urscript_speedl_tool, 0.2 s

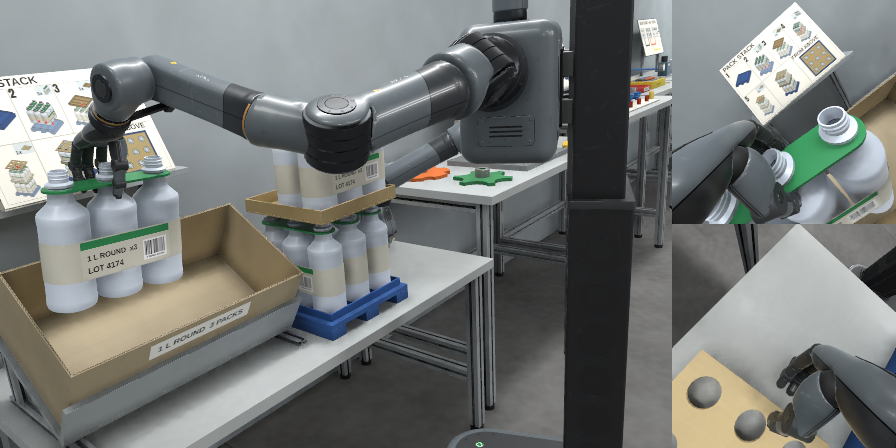R 67 597 1852, -52 71 48, 53 71 -47, 32, tips 17 23 124, 26 71 125, 6 71 125, -13 40 67. L -420 204 1060, -12 99 10, 73 15 -66, 39, tips 17 -19 123, 26 -76 124, 6 -72 124, -15 -76 121. Base. Camera 669, -2 28 96, 100 9 0

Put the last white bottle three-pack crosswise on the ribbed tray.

speedl(in_tool([0.001, 0.002, -0.001, 0.00, 0.00, 0.00]), a=5) # right
rq_move(171) # right
set_thumb([0.000, 0.000, 0.000]) # right
set_index([0.000, 0.000, 0.000]) # right
set_middle([0.000, 0.000, 0.000]) # right
set_ring([0.000, 0.000, 0.000]) # right
speedl(in_tool([0.216, -0.178, -0.072, -0.15, -0.07, 0.01]), a=5) # left
rq_move(192) # left
set_thumb([0.000, 0.000, 0.000]) # left
set_index([0.000, 0.005, 0.001]) # left
set_middle([0.000, 0.000, 0.000]) # left
set_ring([0.001, 0.006, 0.001]) # left
set_base([0.000, 0.000, 0.00])
